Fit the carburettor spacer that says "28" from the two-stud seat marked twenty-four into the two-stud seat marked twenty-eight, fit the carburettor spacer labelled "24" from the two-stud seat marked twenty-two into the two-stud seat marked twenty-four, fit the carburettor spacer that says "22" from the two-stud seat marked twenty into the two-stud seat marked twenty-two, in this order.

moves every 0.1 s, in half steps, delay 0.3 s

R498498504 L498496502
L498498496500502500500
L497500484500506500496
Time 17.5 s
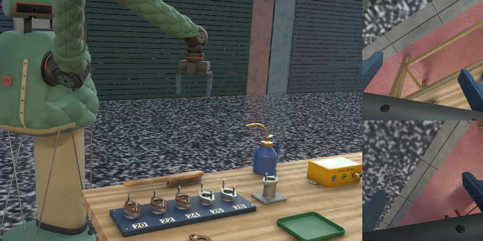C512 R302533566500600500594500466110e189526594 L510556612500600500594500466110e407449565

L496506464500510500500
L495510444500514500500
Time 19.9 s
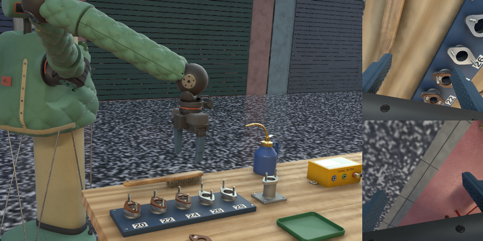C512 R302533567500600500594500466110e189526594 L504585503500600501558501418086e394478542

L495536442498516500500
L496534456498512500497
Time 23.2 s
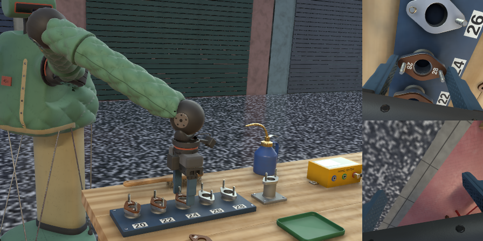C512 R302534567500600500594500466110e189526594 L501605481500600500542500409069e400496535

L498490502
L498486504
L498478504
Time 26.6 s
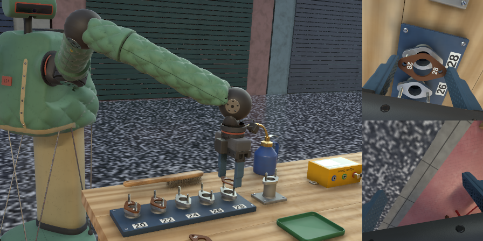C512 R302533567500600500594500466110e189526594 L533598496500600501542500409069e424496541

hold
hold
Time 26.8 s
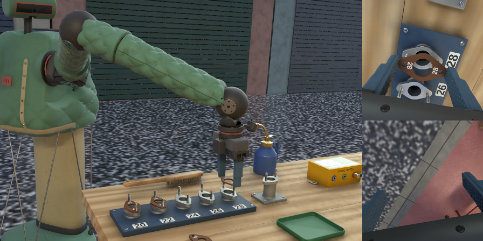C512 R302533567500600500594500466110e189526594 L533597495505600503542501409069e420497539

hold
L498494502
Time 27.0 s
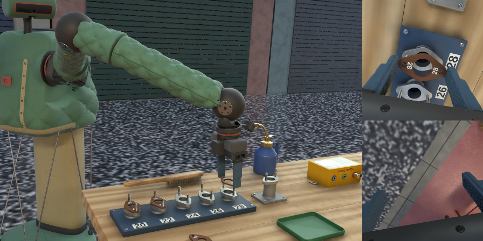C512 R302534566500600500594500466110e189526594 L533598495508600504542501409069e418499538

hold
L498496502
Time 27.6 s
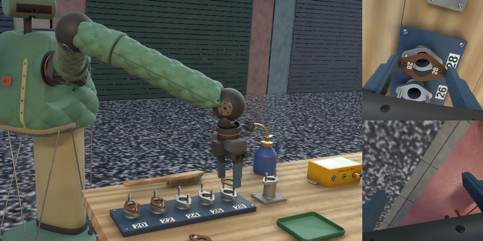C512 R302533567500600500594500466110e189526594 L533598495508600504542501409069e418499538

L498500502
hold
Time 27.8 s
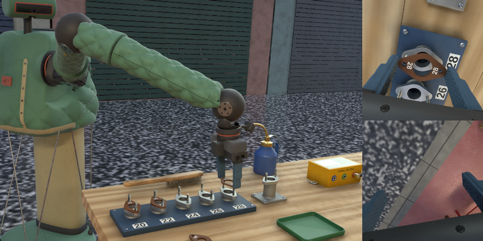C512 R302533567500600500594500466110e189526594 L533598495508600504542501409069e418499538

hold
L498500502
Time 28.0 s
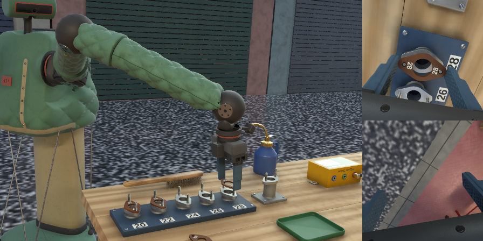C512 R302533567500600500594500466110e189526594 L533599495508600504542501409069e419500538

L498508502
L498512502
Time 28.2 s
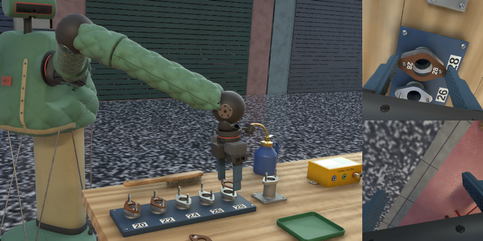C512 R302533567500600500594500466110e189526594 L533600495508600504542501409069e419500538

L498514502
L498512502
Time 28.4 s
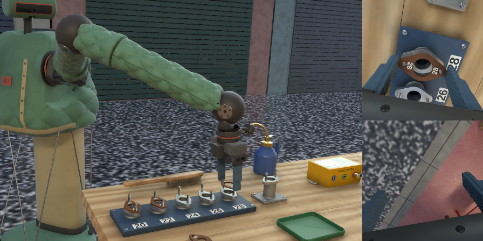C512 R302533567500600500594500466110e189526594 L533600495508600504542501409069e419500538

L498510504e508522496
L498508504e508522496
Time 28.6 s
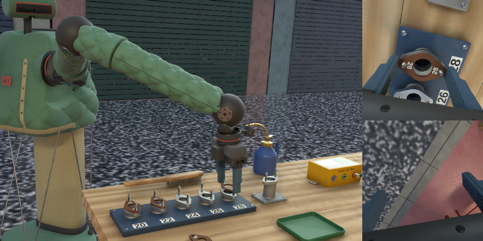C512 R302533567500600500594500466110e189526594 L533602495508600504542501409069e419501538

L498504502e508522496
L498502502e506522496
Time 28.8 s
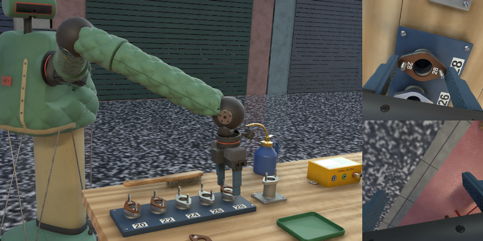C512 R302533567500600500594500466110e189526594 L533604495508600504542501409069e419502537

hold
hold
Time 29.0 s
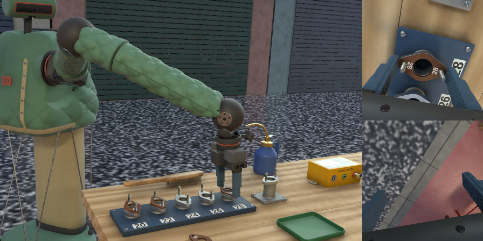C512 R302533567500600500594500466110e189526594 L533605495508600504542500409069e419502538

L498500502500500500516
hold
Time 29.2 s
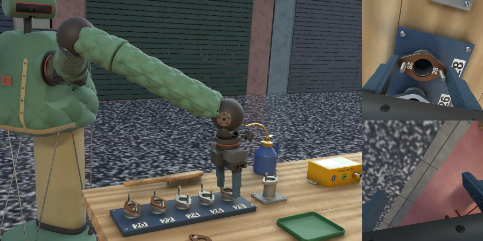C512 R302533567500600500594500466110e189526594 L533605495508600504542500409069e419502537

hold
L500498504
hold
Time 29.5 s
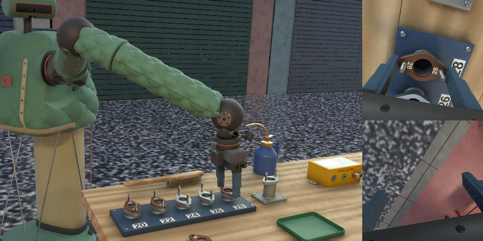C512 R302533567500600500594500466110e189526594 L533605495509600504542500409069e419502537

hold
hold
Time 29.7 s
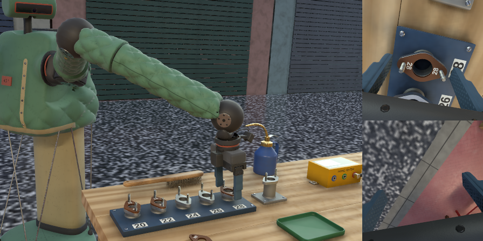C512 R302534566500600500594500466110e189526594 L533606495508600504542501409085e419503537

hold
hold
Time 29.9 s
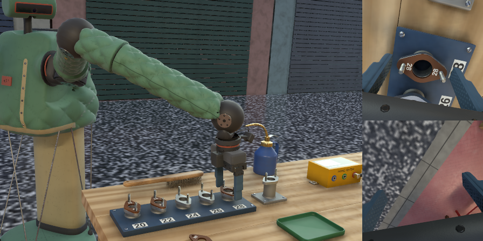C512 R302534566500600500594500466110e189526594 L533606495508600504542501409085e419502537

hold
hold
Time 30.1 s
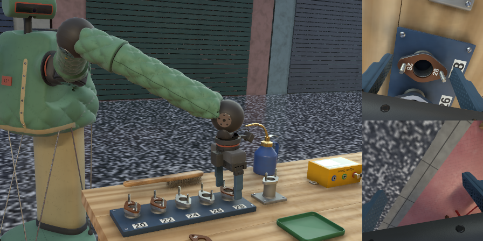C512 R302533567500600500594500466110e189526594 L533605495508600504542500409085e419502537

hold
L500494504
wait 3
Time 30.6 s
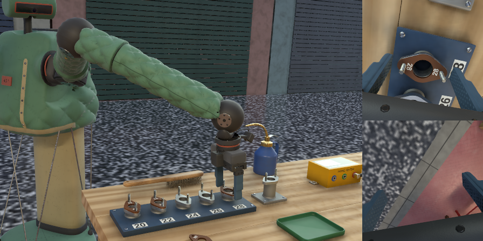C512 R302533567500600500594500466110e189526594 L533605495508600504542500409085e420502537

L498484502
L496470500
L482464495
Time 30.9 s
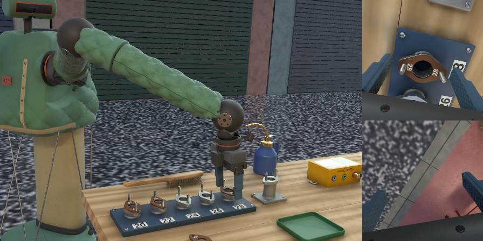C512 R302533567500600500594500466110e189526594 L533605495508600504542500409085e420502538

L465468488500500502500
L439474475498500504500e464496492
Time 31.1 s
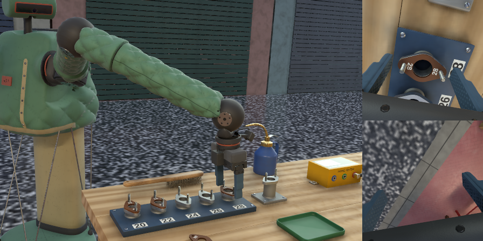C512 R302534566500600500594500466110e189526594 L533604495508600504542500409085e419502538

R498498502 L418480464498500504500e451492491
L404486457498500504500
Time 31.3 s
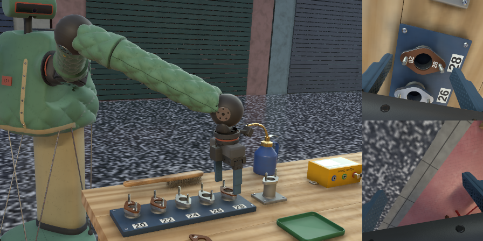C512 R302533567500600500594500466110e189526594 L531601494508600504542500409085e418500538

L399490455498500504500
L400496457496500504500
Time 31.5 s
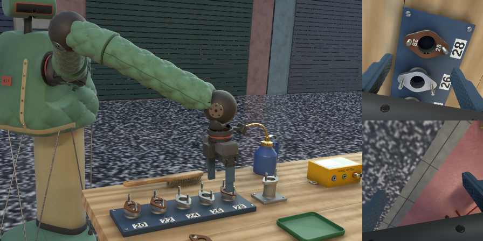C512 R302534567500600500594500466110e189526594 L524599491507600504542500409085e414498537

L402498457496500506500e441508489
L410500461e451510491
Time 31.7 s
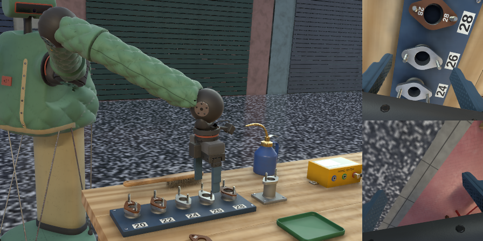C512 R302534566500600500594500466110e189526594 L514598486505600503542500409085e407495537

R500496504 L420502466498500504500
L434506474498500504500
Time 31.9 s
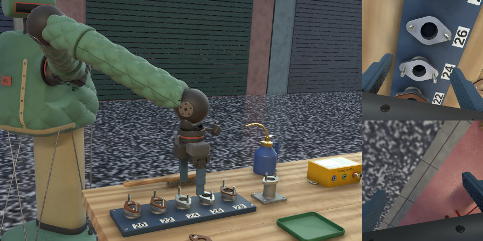C512 R302534566500600500594500466110e189526594 L504598482504600502542500409085e399495536

L449508479498500504500
L469510488
